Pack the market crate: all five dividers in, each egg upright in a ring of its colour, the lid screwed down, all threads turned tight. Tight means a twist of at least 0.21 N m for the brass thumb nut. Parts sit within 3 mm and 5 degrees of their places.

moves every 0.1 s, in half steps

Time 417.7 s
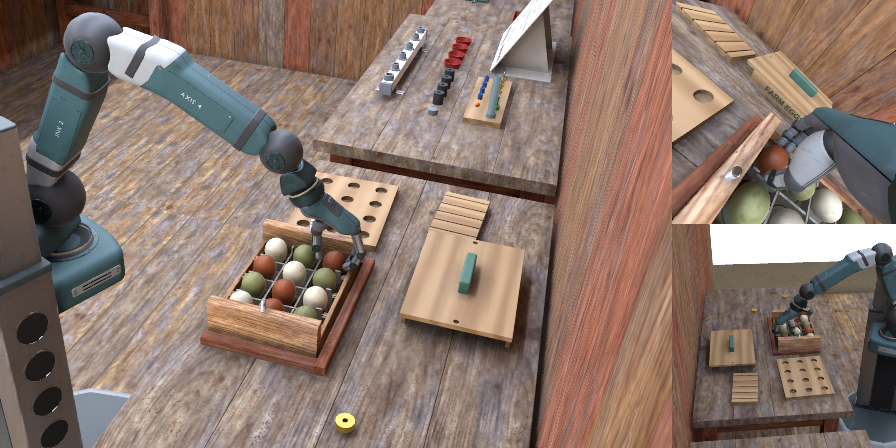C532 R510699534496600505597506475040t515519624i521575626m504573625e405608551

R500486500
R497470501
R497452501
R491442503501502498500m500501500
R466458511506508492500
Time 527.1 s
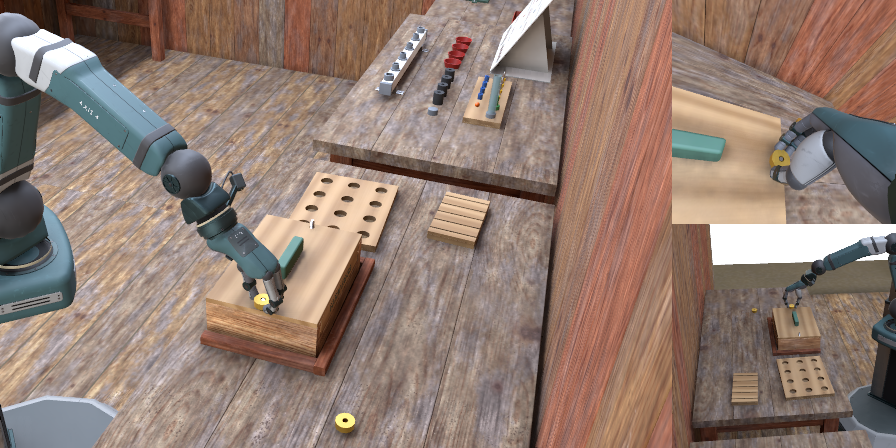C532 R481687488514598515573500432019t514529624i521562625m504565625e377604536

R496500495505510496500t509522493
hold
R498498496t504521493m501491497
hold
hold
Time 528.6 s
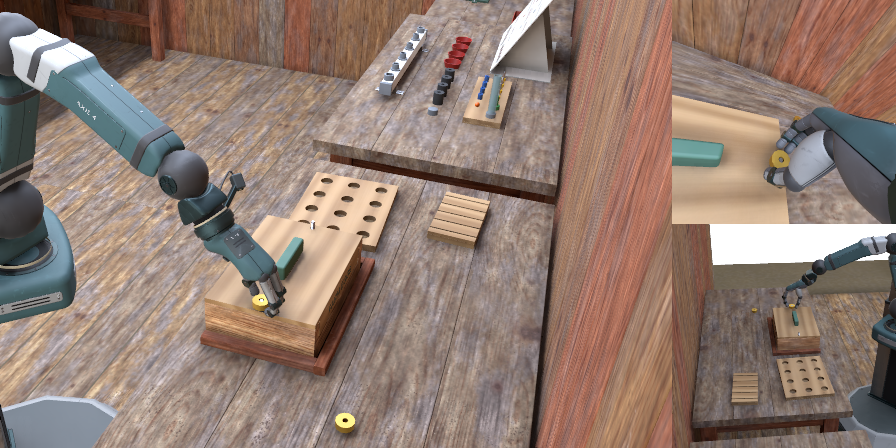C532 R481687487517597516570500429037t517520624i522571625m504574625e377604536

hold
R500502500502504497500
R498502499506510494500
hold
hold
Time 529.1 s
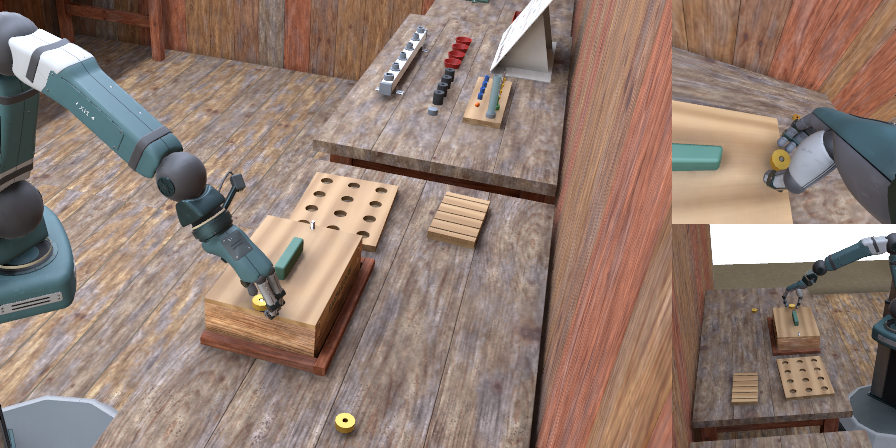C532 R481687487520596518567500426040t515519624i522574625m504575625e376604536

hold
R500498500496494502500t500503500m500499500
R502498501491488503500t500510499i499495500m500497500
R503500502487480506500t500505500i499498500m500498500
R502500504483476511500t501513498i499492499m500495499
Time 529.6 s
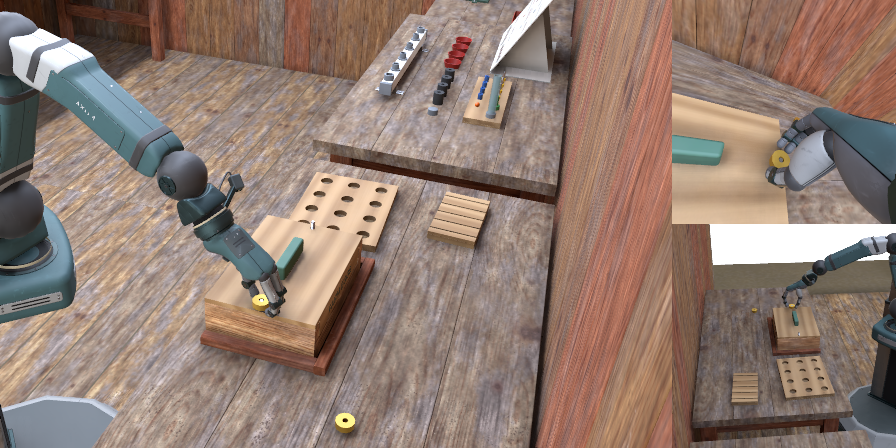C532 R481687487516598514573498431031t515525624i521571625m504573625e377604536

R502500504483472511500t500496501i500502501m500500501
R502500504482472509500t499494501m500501501
R503500502482472509500t499492501
R502500504482472509500t499496500m500501500
R501500506482472509500t500499500
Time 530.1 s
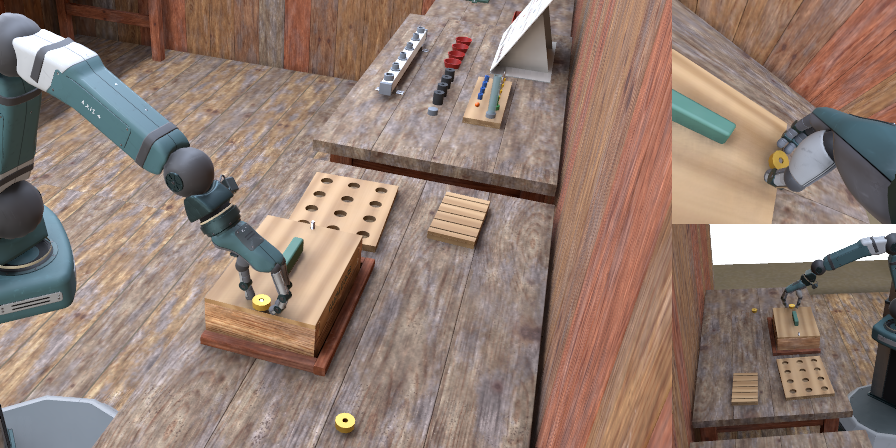C532 R481687487505600499588495453037t515520624i521572626m504573626e378605536

R501500506482472509500
R502500504483472511500
R502500504483472511500
R502500504484474509500
R501500503486478507500
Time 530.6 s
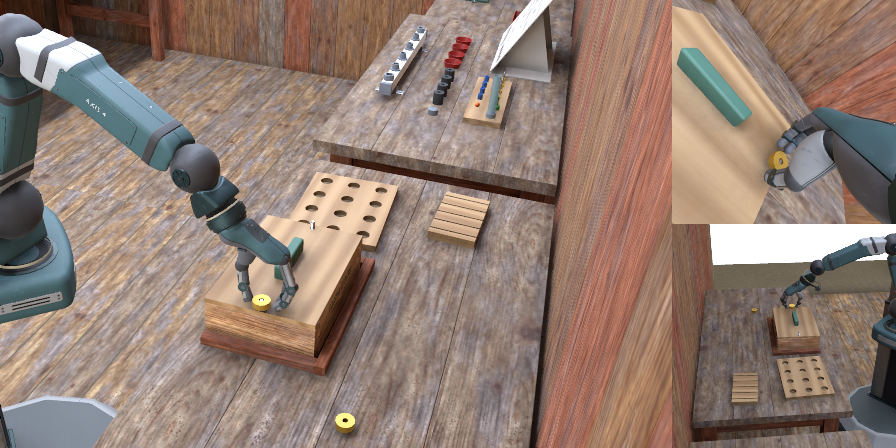C532 R481687488498599483597498477037t515520624i521572626m504573626e379605536

R501500503489484505500
R501500503493490503500
hold
hold
R500500500500500500500
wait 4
R497500498
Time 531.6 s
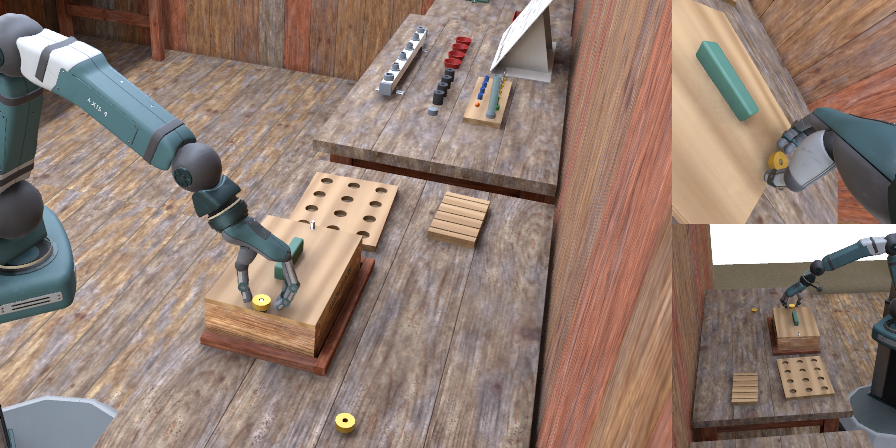C532 R481687488497597477599500485037t515520624i521572626m504573626e379605536

R493500496
hold
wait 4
Rt500506500i500493500m500494500
hold
Ri500493500m500494500
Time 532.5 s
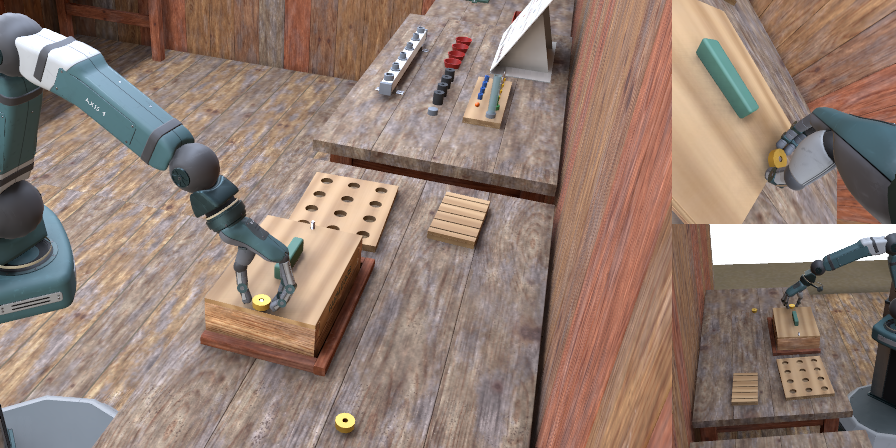C532 R480687487497597477599500485029t515524624i521568626m504569626e378605536

Rt500505500i500493500m500494500
Rt500504500i500498499m500494499
Rt500501500i500496499m500499499
Rt501509497i500491497m501497498
Rt502518494i500485495m501494497
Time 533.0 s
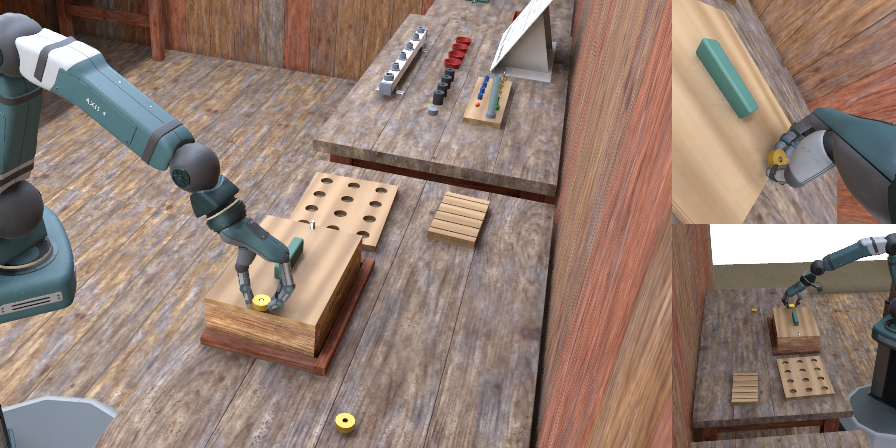C532 R480687487497597477599500485023t515527624i521565626m504565625e378605536

Ri499486496
Rt501517495i499486496
Rm500493498
R498500499503504499500t502517495
R499500497507508500500t502518495
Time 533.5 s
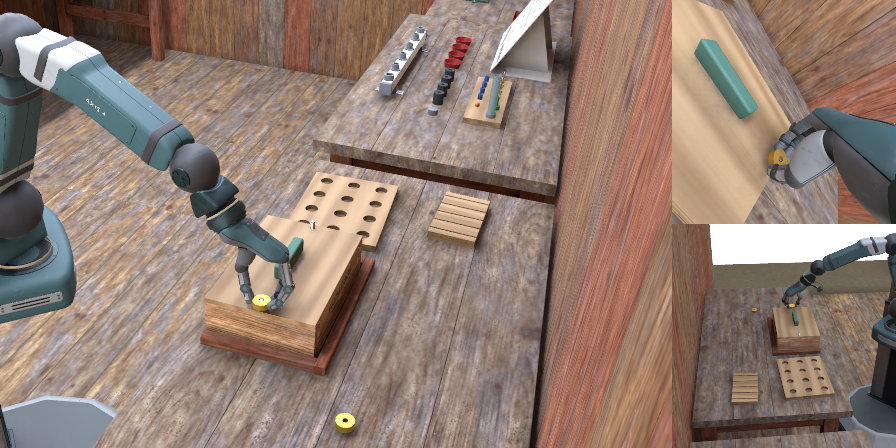C532 R480687488497598479599500483021t515528624i522564626m504565625e378605536

R499500497510514499500t502519494i499486495
R499498497514518497500t503521493i498484494m501492497
R499498494515522496500t504524492i498483494
R499498494515524496500
R497498493518526495500
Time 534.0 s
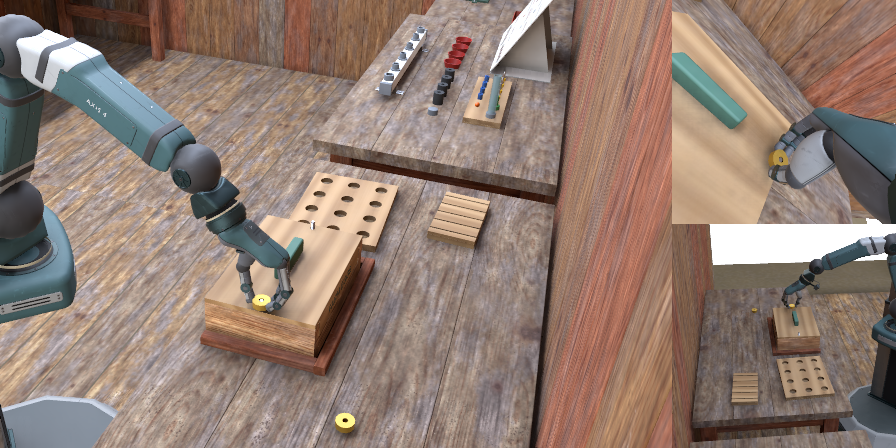C532 R481687487497600492594500466021t512528624i521563626m504564625e379605535

R497498493517528492500t507524492m500492497
R497498493517528492500
R496498495517526492500
R496498495516526491500t510524492
R494498494515526488500
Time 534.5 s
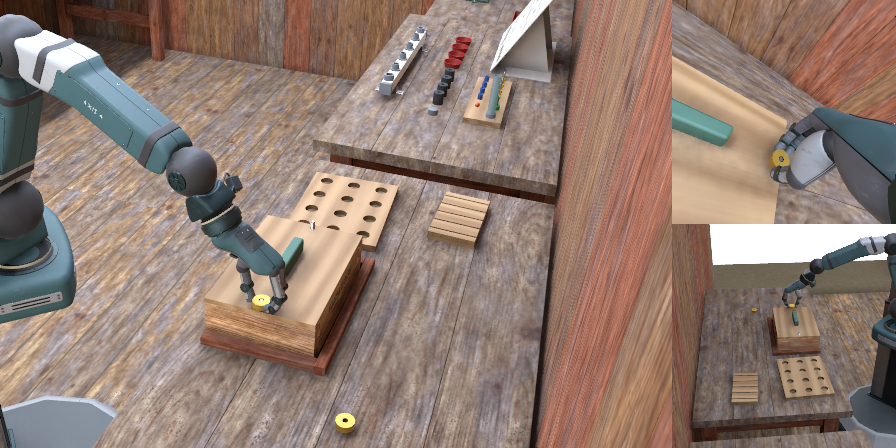C532 R481687487505600507583500444020t509528624i521563625m504564625e379605535

R494498494515526488500t513524492
R494498494514524490500
R494500494511522491500t515524492
R496500495510518492500
R496500495506512494500t516524492
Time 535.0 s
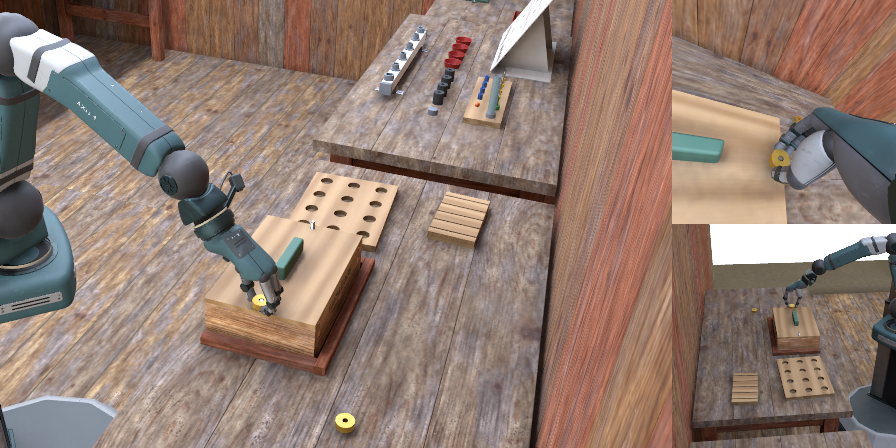C532 R480687487515598516571500430020t508529623i521563626m504565625e377604535

R498500496504508498500
R498500496501504498500t518524492
hold
Rt519525491
hold
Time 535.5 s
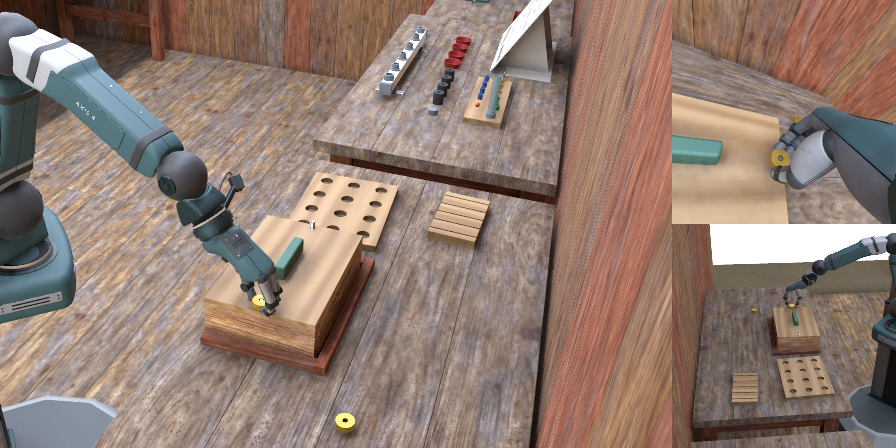C532 R480687487517597516570500429020t509528624i521563626m504565625e377604536

hold
Rt514522493i499485495m500493498
Rt507509498i499494498m500497499
Rt491498500i500502500m500501500
Rt491496500i500504500m500503500
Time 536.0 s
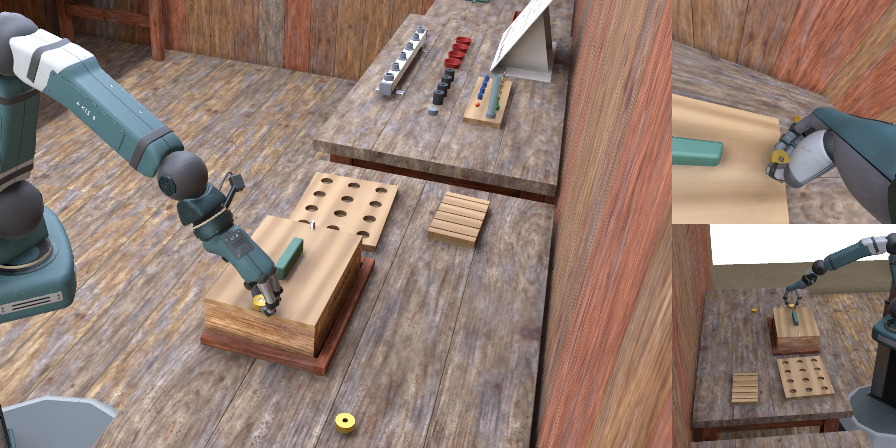C532 R481687487517597516570500428022t516527624i521564626m504566625e377604536

Rt492495499i500505500m500505500
Rt497491500i500512500m500510500
Rt501491500i500510500m500507500
Rt504495500i500506499
Rt504500500i500501500
